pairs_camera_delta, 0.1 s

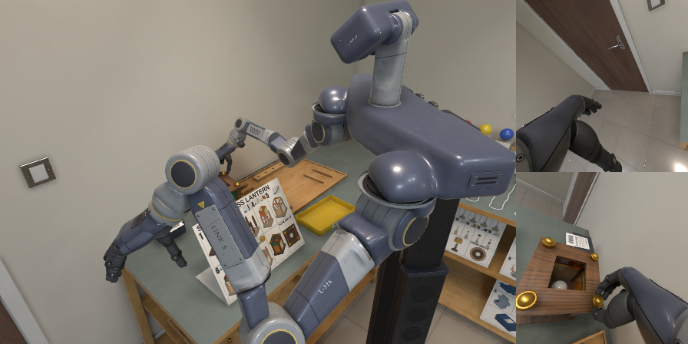R -159 0 1534, 5 87 50, -99 12 -11, 20, tips 15 29 125, 24 65 126, 6 63 126, -10 41 66, -21 39 60. L -205 175 638, 5 87 49, 100 -7 3, 96, tips 15 12 123, 21 -106 124, 4 -106 125, -13 -107 122, -28 -104 102. Base. Camera 963, -4 -87 -49

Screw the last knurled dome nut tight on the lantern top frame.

R: position x=+0 y=+0 z=+0 rotation rx=+0.1 ry=+2.3 rz=+1.3 grip=-16 thumb thumb_x=+1 thumb_y=+9 thumb_z=-3 index index_x=-1 index_y=-4 index_z=-2 middle middle_x=+0 middle_y=-2 middle_z=-2 ring ring_x=+0 ring_y=+0 ring_z=-3 little little_x=+0 little_y=+0 little_z=-2 | L: position x=+0 y=+0 z=+0 | base forward=+0 left=+0 turn_left=+0.0
